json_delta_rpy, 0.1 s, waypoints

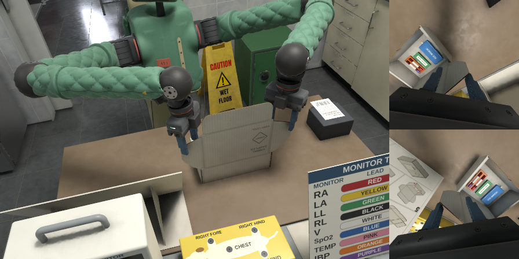R 838 -135 195, 6 6 -100, -69 72 0, 55. L 869 153 195, 5 -7 -100, 83 56 0, 55. Base. Camera 1475 -290 832, -72 20 -67, 34 94 -8

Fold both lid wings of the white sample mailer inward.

{"right": {"position": {"x": -0.3, "y": -0.5, "z": -0.4}, "rotation": {"roll": 0.1, "pitch": -0.2, "yaw": 0.0}}, "left": {"position": {"x": 0.0, "y": 0.4, "z": -0.1}, "rotation": {"roll": 0.0, "pitch": 0.0, "yaw": 0.1}}, "base": {"forward": 0.0, "left": 0.1, "turn_left": 0.0}}
